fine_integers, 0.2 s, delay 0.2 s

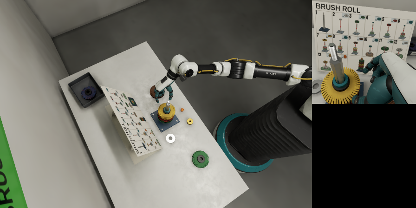R 548 -621 187, 23 44 -86, 88 -47 0, 36, tips 15 12 124, 15 82 126, 6 44 71, -10 41 63, -22 39 56. Base. Camera 870 -367 1145, -26 -26 -93, -74 67 2
54762,-62116,18671,-23984,-14408,-6433,3593,1525,1207,12446,1517,8172,12565,628,4428,7112,-976,4058,6285,-2183,3904,5588,0,0,0

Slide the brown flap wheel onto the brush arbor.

52511,-66118,15461,-26302,-11142,-7014,3593,1505,1223,12447,1517,8146,12593,628,4335,7408,-980,4006,6552,-2153,3890,5826,2,4,-2
